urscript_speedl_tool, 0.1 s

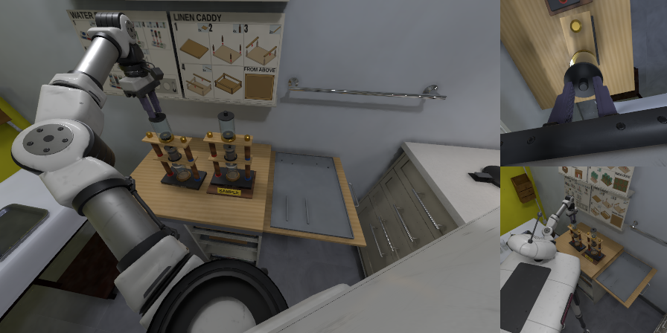R -335 296 540, 0 100 0, -18 0 -98, 28. Base. Head -21 47. Camera 672, 0 73 68, 100 0 0

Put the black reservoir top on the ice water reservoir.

speedl(in_tool([-0.016, 0.094, -0.108, 0.00, 0.00, 0.00]), a=5)
rq_move(191)
set_base([0.000, 0.000, 0.00])
set_head([0.00, 0.00])
